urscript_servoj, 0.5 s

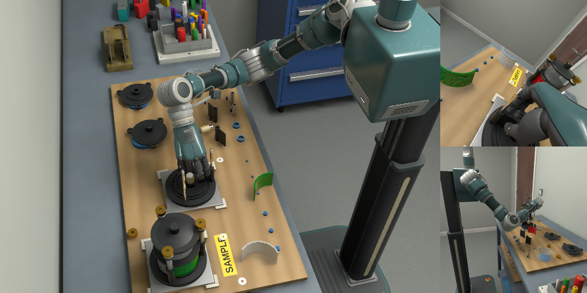R joints 38 26 -36 91 80 -88 -49, 487 -21 95, -13 8 -99, -2 100 8, 12, tips 14 34 125, 24 61 125, 6 61 126, -10 42 58, -22 41 53. Torso joints 791. Base. Camera 627 813 1088, -15 -67 -73, -97 22 0
servoj([0.6596, 0.4453, -0.6272, 1.5852, 1.3903, -1.5343, -0.8556])
rq_move(222)
set_thumb([0.014, 0.034, 0.125])
set_index([0.024, 0.061, 0.125])
set_middle([0.006, 0.061, 0.126])
set_ring([-0.010, 0.042, 0.058])
set_little([-0.022, 0.041, 0.053])
set_torso([0.791])
set_base([0.000, 0.000, 0.0000])

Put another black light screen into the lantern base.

servoj([0.7032, 0.4489, -0.6125, 1.6244, 1.4162, -1.5781, -0.7930])
rq_move(220)
set_thumb([0.015, 0.033, 0.125])
set_middle([0.007, 0.061, 0.126])
set_ring([-0.010, 0.042, 0.064])
set_little([-0.022, 0.040, 0.058])
set_base([0.000, 0.000, 0.0001])
